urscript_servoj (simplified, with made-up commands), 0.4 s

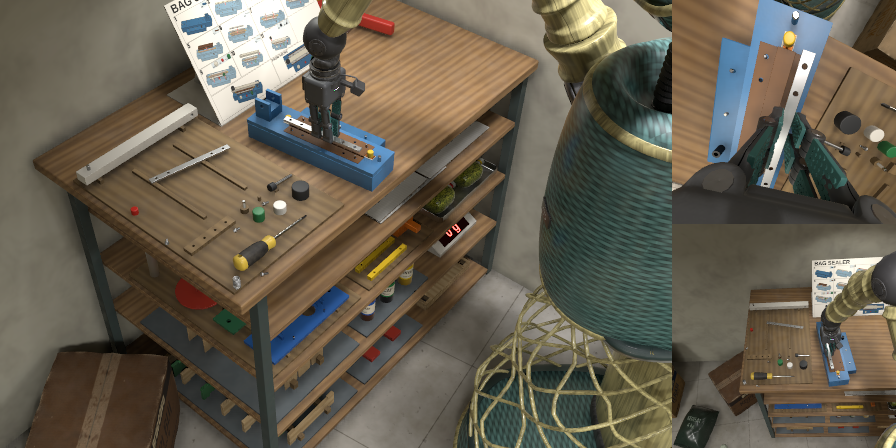R joints 151 4 -14 122 8 -28 13, 599 -356 102, 0 1 -100, 57 82 0, 13. Torso joints 578. Base. Camera 601 1130 1276, -1 -71 -70, -100 1 0
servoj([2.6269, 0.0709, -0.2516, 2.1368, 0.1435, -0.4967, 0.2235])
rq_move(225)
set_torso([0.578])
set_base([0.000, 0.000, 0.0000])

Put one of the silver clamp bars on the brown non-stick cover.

servoj([2.6061, 0.0772, -0.2480, 2.1396, 0.1448, -0.4734, 0.2218])
rq_move(238)
set_base([0.000, 0.000, -0.0001])
